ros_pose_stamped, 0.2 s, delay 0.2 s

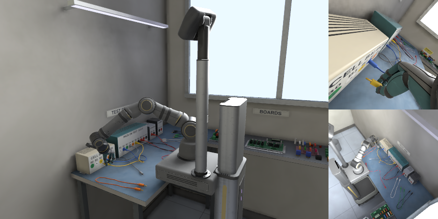R 504 192 50, 16 5 -99, -2 -100 -5, 6, tips 9 28 105, 17 46 106, 3 47 105. Base. Camera -379 997 625, 51 -83 -22, -86 -51 -2
pose: {position: {x: 0.5039, y: 0.1922, z: 0.0503}, orientation: {x: -0.997, y: 0.012, z: -0.079, w: 0.024}}
gripper: {position: 0.0059}
thumb: {thumb_x: 0.0094, thumb_y: 0.0281, thumb_z: 0.1045}
index: {index_x: 0.0171, index_y: 0.0463, index_z: 0.1058}
middle: {middle_x: 0.0031, middle_y: 0.0470, middle_z: 0.1048}
base: {forward: 0.0000, left: 0.0000, turn_left: 0.000}

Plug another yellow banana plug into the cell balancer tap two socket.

pose: {position: {x: 0.5039, y: 0.1886, z: 0.0525}, orientation: {x: -0.996, y: 0.016, z: -0.079, w: 0.023}}
gripper: {position: 0.0000}
thumb: {thumb_x: 0.0145, thumb_y: 0.0502, thumb_z: 0.0960}
index: {index_x: 0.0169, index_y: 0.0313, index_z: 0.0995}
middle: {middle_x: 0.0036, middle_y: 0.0405, middle_z: 0.1018}
